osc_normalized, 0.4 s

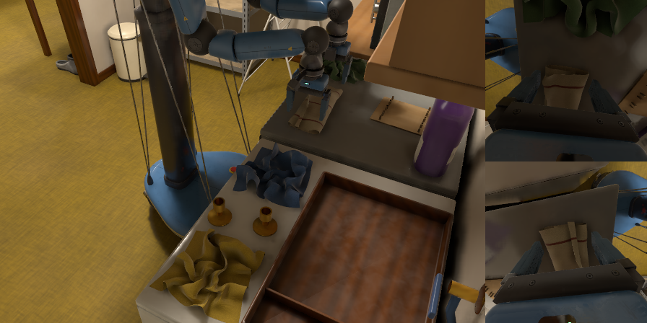R 477 -123 910, 0 0 -100, -100 1 0, 94. L 477 108 910, 0 0 -100, 100 -1 0, 94. Base. Camera 757 -1108 1610, -33 66 -67, 89 45 0

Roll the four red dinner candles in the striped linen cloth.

[0.013, -0.026, -0.069, 0.000, 0.000, 0.000, -1.00, 0.018, 0.024, -0.074, 0.000, 0.000, 0.000, -1.00, 0.000, 0.000, 0.000]
